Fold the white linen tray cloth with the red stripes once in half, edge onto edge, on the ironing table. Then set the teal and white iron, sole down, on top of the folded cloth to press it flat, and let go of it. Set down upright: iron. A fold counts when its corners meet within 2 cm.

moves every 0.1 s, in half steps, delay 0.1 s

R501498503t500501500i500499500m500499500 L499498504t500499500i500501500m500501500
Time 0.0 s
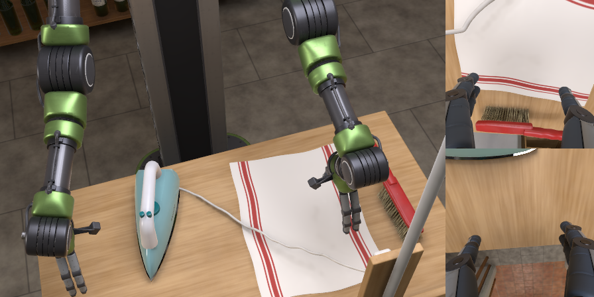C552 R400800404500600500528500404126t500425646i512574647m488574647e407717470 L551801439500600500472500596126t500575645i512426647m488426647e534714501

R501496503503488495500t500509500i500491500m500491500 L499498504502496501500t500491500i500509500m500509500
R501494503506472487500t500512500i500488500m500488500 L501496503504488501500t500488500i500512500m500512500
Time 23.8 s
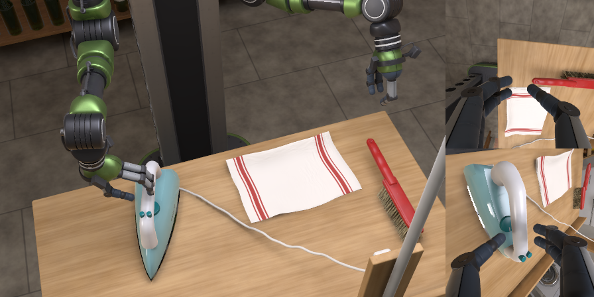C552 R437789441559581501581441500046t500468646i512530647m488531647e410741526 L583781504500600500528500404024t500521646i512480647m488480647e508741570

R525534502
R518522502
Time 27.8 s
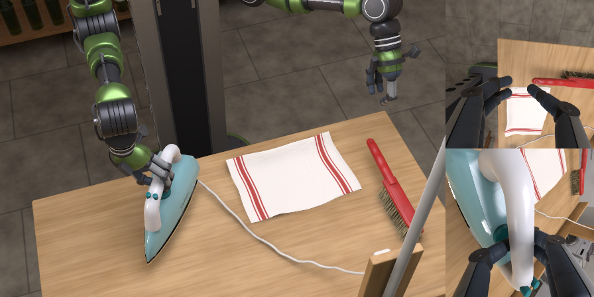C552 R453787446557581486579441482000t500495641i512502643m488501642e410742532 L582781504500600500528500404024t500521646i512480647m488480647e508741570

R619482559500544500500m500484489
R621488560501544498500i500490495m500483489
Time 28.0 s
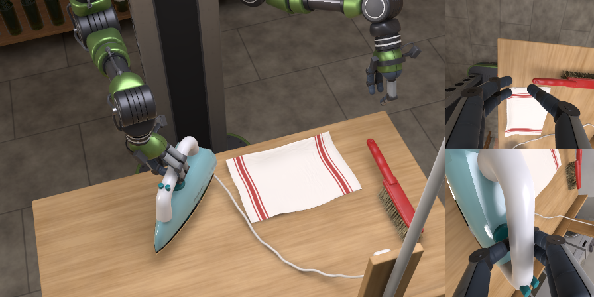C552 R464785451554581478576442471000t500495642i512502643m488501642e409742534 L583781504500600500528500404024t500521646i512480647m488480647e508741570

R621492560501544498500t500519490i500489495
R622494558499544497500m500482488
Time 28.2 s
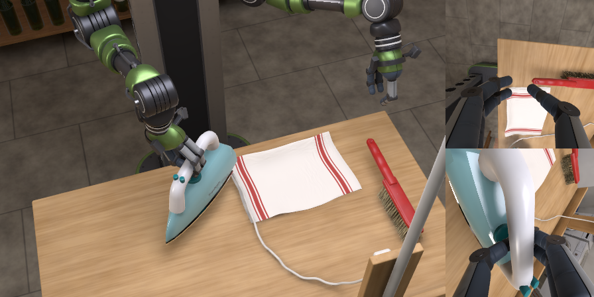C552 R473785455552581473572441463000t500496642i512502643m488501642e409742534 L583781504500600500528500404024t500521646i512480647m488480647e508741570

R622494558498544499500
R624494559498544499500m500481488
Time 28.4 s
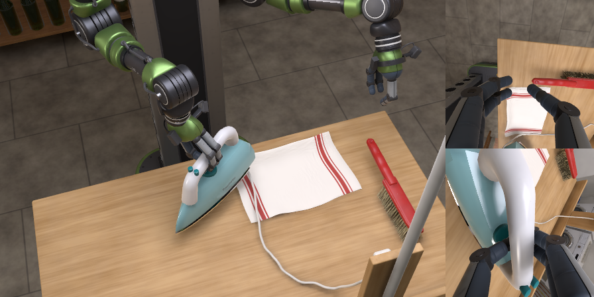C552 R482785459548581466567441455000t500496642i512502643m488501642e410742533 L583781504500600500528500404024t500521646i512480647m488480647e508741570

R624492559500542500500
R624492559501542498500
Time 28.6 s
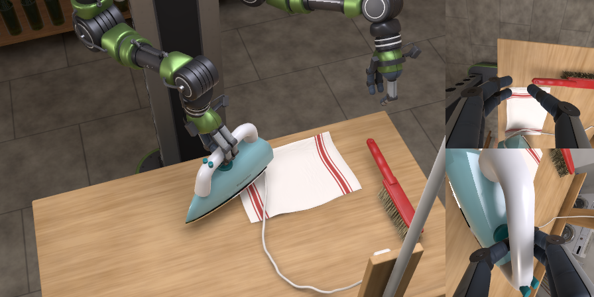C552 R490785462545581462563441450000t500496642i512502643m488501642e411742532 L583781504500600500528500404024t500521646i512480647m488480647e508741570

R623492561501544498500i500489495m500481487
R623494561501544498500
